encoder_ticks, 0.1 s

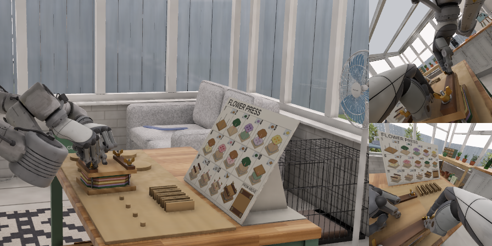R joints 55 27 -71 120 20 -117 140, 587 -51 99, 29 24 -93, 66 -75 1, 1, tips 16 38 134, 17 61 136, 7 48 68, -11 46 60. L joints 40 47 -48 107 90 -24 -32, 639 24 83, 22 -54 -81, -29 76 -58, 0, tips 23 -48 87, 19 -52 134, 6 -47 81, -10 -43 72. Torso joints 738. Base. Camera 274 -1629 526, 34 92 -19, 94 -34 3
2673,2359,1240,3410,2272,719,3637,1,16,38,134,17,61,136,7,48,68,-11,46,60,2499,2579,1497,3260,3077,1772,1689,0,23,-48,87,19,-52,134,6,-47,81,-10,-43,72,738,0,0,2048

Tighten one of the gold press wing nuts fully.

2814,2377,1122,3401,2465,715,3893,0,19,70,119,24,27,117,7,48,68,-11,46,60,2497,2573,1491,3252,3080,1769,1681,0,22,-48,86,20,-43,130,6,-47,81,-11,-44,72,737,0,0,2048
